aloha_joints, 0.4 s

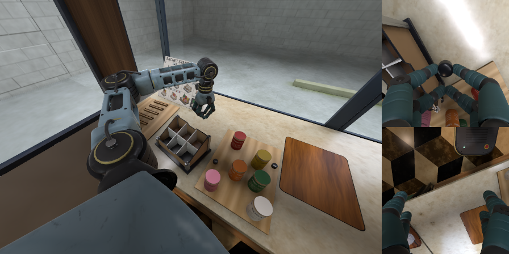R joints 9 122 16 117 -50 96 121, 342 -328 334, 0 0 -100, 0 100 0, 112, tips 19 -66 131, 19 66 131, -19 66 131, -19 -66 131. L joints 94 83 -89 102 -89 94 6, 430 433 159, 1 0 -100, 97 -23 1, 18, tips 19 17 131, 19 -17 131, -19 -5 127, -19 7 127. Torso joints 621. Base. Head 55 45. Camera 99 67 564, 40 58 -71, 82 -57 0
[1.646, 1.454, -1.558, 1.786, -1.550, 1.641, 0.104, 0.16, 0.019, 0.017, 0.131, 0.019, -0.017, 0.131, -0.019, -0.005, 0.127, -0.019, 0.007, 0.127, 0.165, 2.126, 0.276, 2.038, -0.870, 1.682, 2.111, 1.00, 0.019, -0.066, 0.131, 0.019, 0.066, 0.131, -0.019, 0.066, 0.131, -0.019, -0.066, 0.131, 0.621, 0.000, 0.000, 0.000, 0.961, 0.786]

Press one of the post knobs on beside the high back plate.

[1.637, 1.786, -1.510, 1.844, -1.558, 1.694, -0.488, 0.03, 0.019, 0.004, 0.126, 0.019, 0.003, 0.122, -0.019, 0.002, 0.124, -0.019, -0.001, 0.124, 0.161, 2.128, 0.278, 2.036, -0.871, 1.680, 2.110, 1.00, 0.019, -0.066, 0.131, 0.019, 0.066, 0.131, -0.019, 0.066, 0.131, -0.019, -0.066, 0.131, 0.621, 0.000, 0.000, 0.000, 0.960, 0.786]
